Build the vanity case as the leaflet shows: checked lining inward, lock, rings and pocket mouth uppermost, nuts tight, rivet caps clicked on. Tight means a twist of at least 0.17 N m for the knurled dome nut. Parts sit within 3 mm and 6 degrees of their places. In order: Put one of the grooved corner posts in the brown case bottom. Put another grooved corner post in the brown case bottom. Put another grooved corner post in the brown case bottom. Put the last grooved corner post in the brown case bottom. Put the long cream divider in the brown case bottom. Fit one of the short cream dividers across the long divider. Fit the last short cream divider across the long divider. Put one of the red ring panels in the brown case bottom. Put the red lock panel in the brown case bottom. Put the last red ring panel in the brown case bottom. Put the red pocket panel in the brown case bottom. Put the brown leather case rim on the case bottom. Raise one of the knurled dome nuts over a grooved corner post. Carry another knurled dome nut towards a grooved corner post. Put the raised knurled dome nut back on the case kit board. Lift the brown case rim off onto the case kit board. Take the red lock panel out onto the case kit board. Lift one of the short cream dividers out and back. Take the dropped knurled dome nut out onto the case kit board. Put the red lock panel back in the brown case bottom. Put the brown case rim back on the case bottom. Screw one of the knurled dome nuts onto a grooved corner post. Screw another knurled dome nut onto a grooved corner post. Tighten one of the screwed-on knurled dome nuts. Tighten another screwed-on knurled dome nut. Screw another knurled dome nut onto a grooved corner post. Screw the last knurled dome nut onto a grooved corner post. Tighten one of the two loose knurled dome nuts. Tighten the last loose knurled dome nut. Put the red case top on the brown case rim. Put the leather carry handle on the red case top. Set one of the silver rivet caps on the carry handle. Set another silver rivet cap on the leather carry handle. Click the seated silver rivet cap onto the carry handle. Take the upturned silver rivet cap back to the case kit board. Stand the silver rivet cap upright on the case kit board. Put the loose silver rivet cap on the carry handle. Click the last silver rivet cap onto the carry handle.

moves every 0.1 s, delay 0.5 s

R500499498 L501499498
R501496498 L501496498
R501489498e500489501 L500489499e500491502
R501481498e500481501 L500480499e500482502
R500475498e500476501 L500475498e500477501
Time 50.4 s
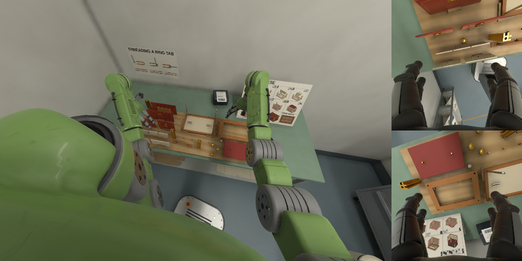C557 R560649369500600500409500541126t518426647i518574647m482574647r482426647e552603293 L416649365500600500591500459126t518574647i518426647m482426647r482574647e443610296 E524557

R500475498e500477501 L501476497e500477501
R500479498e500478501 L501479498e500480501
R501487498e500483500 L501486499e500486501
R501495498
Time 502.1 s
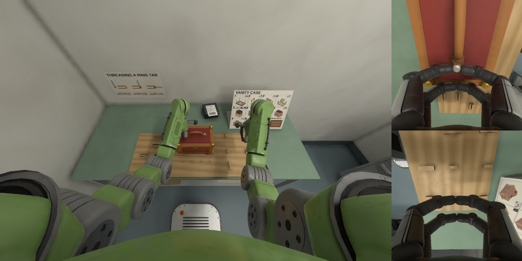C556 R570671353500600500500500600000t519491629i518506629m482507629r482492629e553630280 L475680365499600500501500400009t518512630i518487631m482494630r482506630e457630291 E500556

Rt500504498i500493496m500493496r500506496
Rt500499501i500499500m500499500r500500499
Rt500497501i500503501m500503501r500497501
Rt500497501 Lt500498499i500504498m500503498r500496498
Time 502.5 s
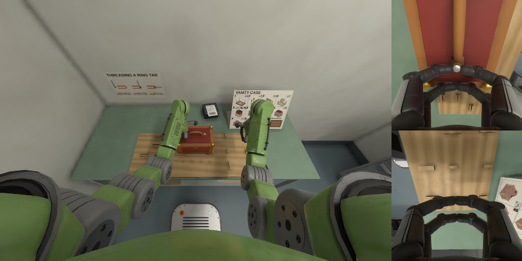C556 R570671353500600500500500600000t518493628i518504627m482505628r482494628e553630281 L475682365498600500501500400009t518512630i518487631m482494630r482506630e457631291 E500556

Lt500499499i500502499m500501499r500499499
Rt500505497i500493496m500493496r500507496 Lt500501500i500499500m500499500r500501500
Rt500510494i500486491m500486491r500514491 Lt500501500m500499500
Rt500512493i500483489m500483489r500517489 Lt500502500i500498500m500498500r500502500
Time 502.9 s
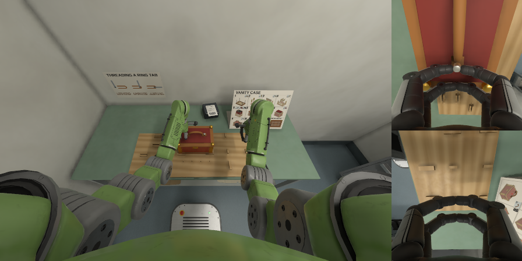C556 R570671353500600500500500600000t518492629i518505628m482506628r482493628e553630281 L475682365499600500501500400008t518512630i518487631m482494630r482506630e457631290 E500556

Rt500509495i500488492m500487492r500513492 Lt500502500i500497500m500498500r500503500
Rt500504498i500493496m500494497r500506497 Lt500506500i500494500m500493500r500507500
Rt500499501i500499500m500500501r500500501 Li500494500m500491500r500510500
Rt500497502i500502502m500503502r500497502 Lt500503500i500497500m500492500
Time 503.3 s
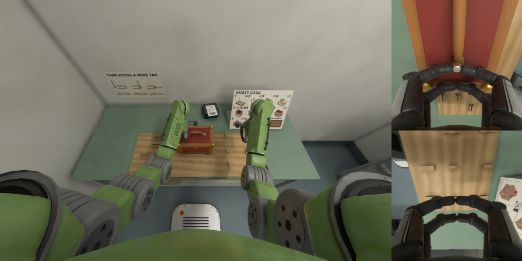C556 R570671353500600500500500600000t518493628i518504627m482506627r482494628e553630281 L475682365499600500501500400011t518513631i518486631m482493631r482507631e457631290 E500556

Ri500503501 Li500501500m500495500
Rt500499500 Lt500499500
Rt500505497i500494496m500493496r500507496
Rt500510493i500486490m500486490r500515490
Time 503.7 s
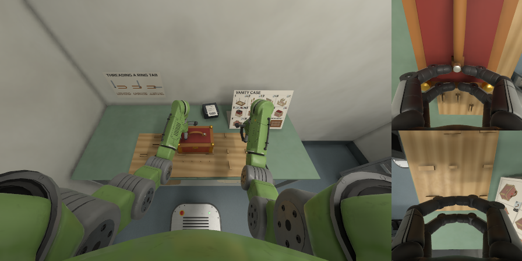C556 R570671353500600500500500600000t518493628i518504628m482506628r482494628e553630281 L475682365499600500501500400021t518518631i518481631m482487630r482513631e457631290 E500556

Rt500512492i500483488m500483488r500517488
Rt500506496i500490494m500490493r500511493 L500498499
Rt500501499i500496498m500496498r500504498 L500495499
Rt500497502i500502502m500502502r500498502 L500492499t500497500i500503500m500503500r500497500
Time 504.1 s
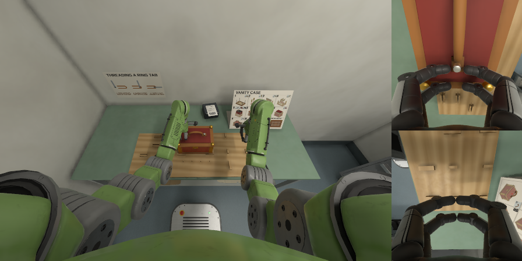C556 R570671353500600500500500600000t518491629i518506629m482507629r482492629e553630281 L475682365498600500501500400020t518518631i518482631m482482631r482518631e457631290 E500556

Rr500497502 L500491499500500502500t500495500i500505500m500505500r500495500
Rm500502501r500498501 L501491499500500504500t500495500i500505500r500495500
Rt500502499i500498498m500498498r500502498 L501493499500500505500t500496500i500505500m500505500r500495500
Rt500507495i500490493m500490493r500511493 L500495499500500506500t500497500i500505500m500505500r500495500
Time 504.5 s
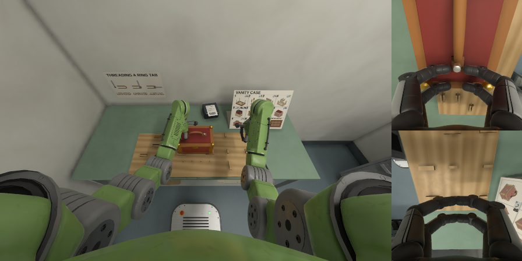C556 R570671353500600500500500600000t518493628i518504628m482505627r482494628e553630281 L475681365499600500501500400020t518518631i518482631m482482631r482518631e457631290 E500556

Rt500512492i500483488m500483488r500517488 L499498499499500506500t500497500i500505500m500505500r500495500
Rt500509494i500487491m500487491r500513491 L499499499500500505500t500497500i500505500m500505500r500495500
Rt501504498i500493496m500493497r500507496 L499501499t500496500i500505500m500505500r500495500
Rt501499501i500499500m500499501r500501500 L499503498t500496500i500505500m500505500r500495500
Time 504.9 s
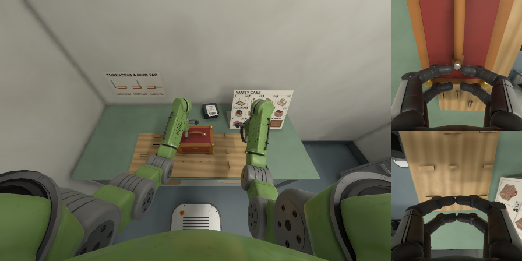C556 R570671353500600500500500600000t518491629i518506629m482507629r482492629e553630281 L476678365494600500500500400010t518513631i518487631m482487631r482513631e459630291 E500556

Rt500497502i500503502m500502502r500498502 L499504499t500496500
Ri500503501r500498501 L499505498t500500499i500502499m500502499r500498499
Rt500499500m500502500 L499508498t500495497i500509495m500509494r500491494
Rt500505497i500493496m500494496r500506496 L498509498t500491493i500516489m500516488r500483488
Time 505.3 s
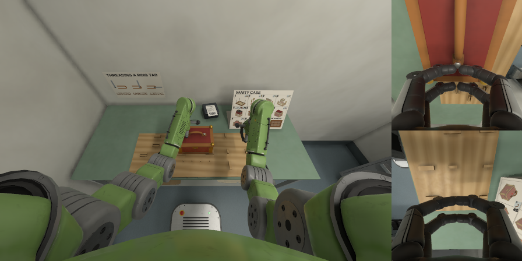C556 R570671353500600500500500600000t518493628i518504628m482505627r482494628e553630280 L475678365487599500501500400000t518509631i518493631m482493631r482508631e460629292 E500556

Rt500510493i500486490m500486490r500514490 L498508498t500487493i500519487m500520485r500479485
Rt500512492i500483488m500484488r500516488 Lt500488493r500480485
Rt500506496i500490494m500491494r500510494 L498501498r500481486
Rt500501499i500496498m500497498r500504498 L498496498
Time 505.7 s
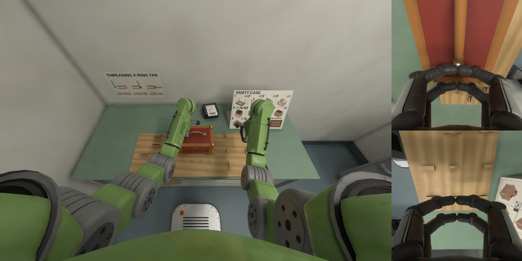C556 R570670353500600500500500600000t518490630i518507629m482507629r482492629e553630281 L476679366488599501501501400000t518507629i518495629m482494631r482506631e460629292 E500556

Rt500497502i500502502m500503502r500498502 L499496498
Ri500503502r500497502
Li500519486
Rt500502499i500498498m500498499r500502498
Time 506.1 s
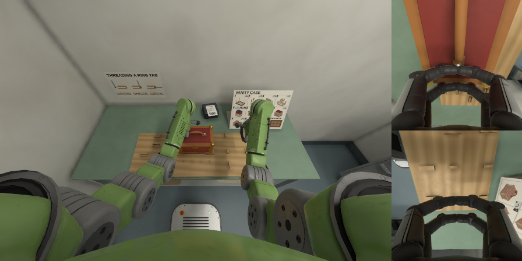C556 R570671353500600500500500600000t518493628i518504627m482505627r482494627e553630281 L476679366488599501500501400000t518507629i518495629m482495630r482505630e460629293 E500556

Rt500507495i500490493m500489493r500511493
Rt500512492i500483488m500483488r500517488 L499499499
Rt500509495i500487492m500487492r500513492
Rt500504498i500493496m500492496r500507496 L498499499t500490493i500517488m500517488r500483488
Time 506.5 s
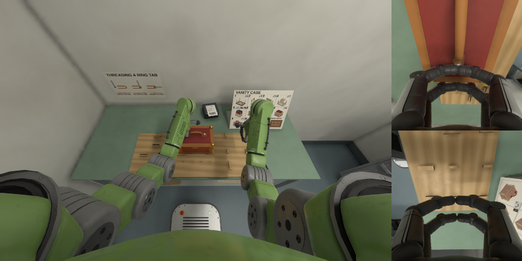C556 R570671352500600500500500600000t518491629i518506629m482508629r482492629e553630280 L475678365487599500501500400000t518507629i518496630m482495630r482505630e460629291 E500556

Rt500499501i500499500m500498500r500501500 Lt500494496i500511493m500511493r500489493
Rt500497501i500502501m500501501r500499501 Lt500498499i500505497m500504497r500496497
Rt500497501i500503501 Lt500501500i500501499m500501499r500499499
Ri500502501 Lr500499498
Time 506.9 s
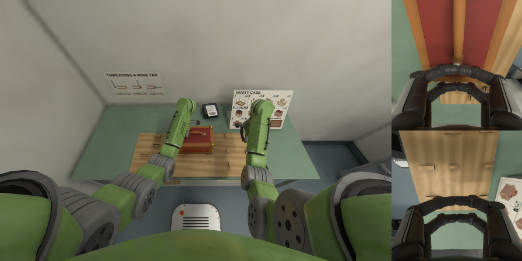C556 R570671353500600500500500600000t518493628i518504627m482506627r482494628e553630281 L475678365487599500501500400000t518507629i518496630m482495630r482505630e460629292 E500556

Rt500498501i500503501m500503501r500497501 L496492497t500503500i500498499m500498499r500502499
Rt500489503i500513503m500513503r500487503 L490481495500500499500t500512503i500487502m500487502r500513502
Rt500479503i500524503m500524503r500477503 L475476491500500498500t500522502i500475502m500475502r500525502
Rt500478503i500525502m500525502r500476502 L456481484499500496500t500523503i500473502m500473502r500526502
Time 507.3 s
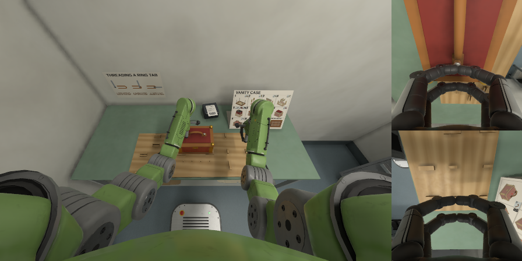C556 R570671353500600500500500600000t518491629i518506629m482507629r482493629e553630281 L475678365487599500501500400000t518508630i518496630m482494630r482506631e460629292 E500556

Rm500517501 L443487479499500495500m500482500
L438489477499500495500
Ri500503500r500497500 L439490478499500496500i500497500r500503500
Rt500501499 L444490480499500496500t500499499
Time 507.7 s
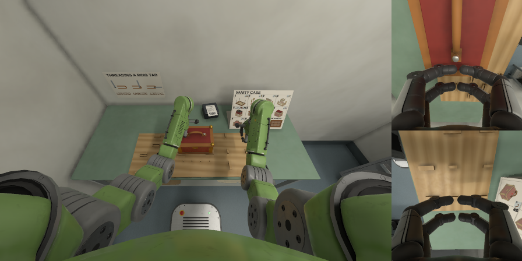C556 R570671353500600500500500600020t518480632i518517631m482517631r482482631e552630280 L470672363489599501500501400018t518519632i518485631m482484632r482516632e457630290 E500556

L455492483499500497500r500499499
Ri500499500m500499500r500501500 L469494488500500498500m500501500r500499500
L483497493
L493498497i500501500r500499500
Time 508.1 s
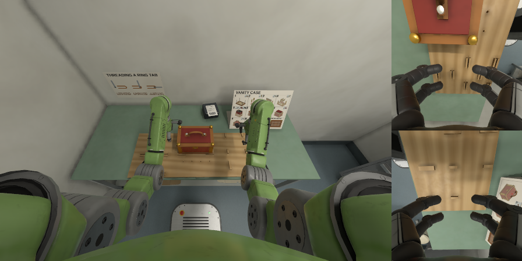C556 R570670353500600500500500600052t518465633i518534632m482534632r482466632e553630281 L447667355496600500500500400052t518535633i518466632m482466632r482534632e447632282 E500556

hold
hold
hold
hold
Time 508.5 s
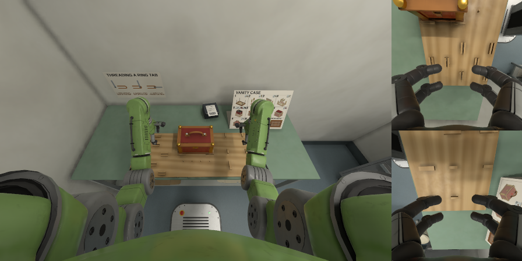C556 R570670353500600500500500600051t518467632i518533632m482534632r482466632e553630281 L433664350500600501500501400051t518533632i518466632m482466632r482534632e441630278 E500556

hold
L500500498
R499499499 Le500488498
Le500487498
L501499499
